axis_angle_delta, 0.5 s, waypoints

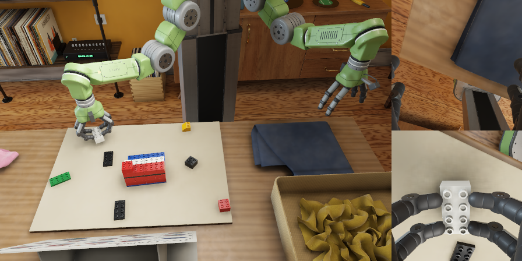R 253 -521 39, 0 0 -100, -22 97 0, 25, tips 18 -22 131, 18 20 130, -18 20 131, -18 -21 131. L 427 326 143, 0 0 -100, 20 -98 0, 126, tips 18 74 147, 18 -74 147, -18 -74 147, -18 74 147. Base. Camera 1099 -332 824, -69 15 -71, 23 97 -2

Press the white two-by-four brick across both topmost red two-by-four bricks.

right position: 9.3 0.1 5.3; rotation: -0.01 -0.01 1.00 18.6; gripper: 1.1; thumb: 0.0 0.4 -0.2; index: 0.0 -0.8 -0.4; middle: 0.0 -0.9 -0.4; ring: 0.0 1.0 -0.5
left position: 0.0 0.0 0.0; rotation: 0.27 -0.11 -0.96 0.8
base: 0.0 -0.1 0.0
